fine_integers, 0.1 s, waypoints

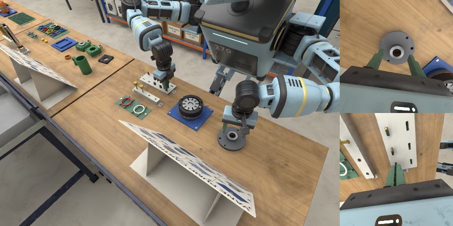R 429 -182 862, 0 0 -100, -100 -1 0, 3. L 487 224 878, 1 0 -100, 33 -94 0, 66. Base. Camera 939 324 1522, -45 -44 -77, -64 77 -7
42947,-18170,86185,22366,-22054,36,280,48659,22353,87774,-30952,-5252,-193,6583,0,0,0

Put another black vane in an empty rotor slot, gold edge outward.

42949,-18139,87664,22369,-21986,56,0,48616,22395,87776,-30953,-5253,-196,6583,22,-7,1
